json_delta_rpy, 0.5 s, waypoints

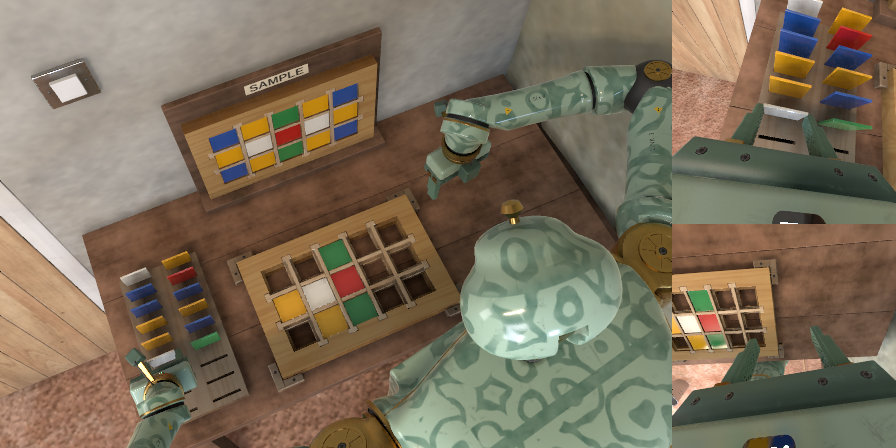R 395 -216 225, 0 1 -100, 0 -100 -1, 72. L 447 421 56, 64 -10 -76, -16 -99 0, 55. Base. Camera -21 288 1384, 36 -21 -91, -55 -84 -2

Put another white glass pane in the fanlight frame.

{"right": {"position": {"x": -0.2, "y": 0.8, "z": -0.3}, "rotation": {"roll": 0.2, "pitch": -0.1, "yaw": 0.0}}, "left": {"position": {"x": -2.5, "y": -22.2, "z": 60.0}, "rotation": {"roll": -2.1, "pitch": 3.2, "yaw": 3.5}, "grip": 0.41}, "base": {"forward": -0.1, "left": -0.8, "turn_left": 0.0}}
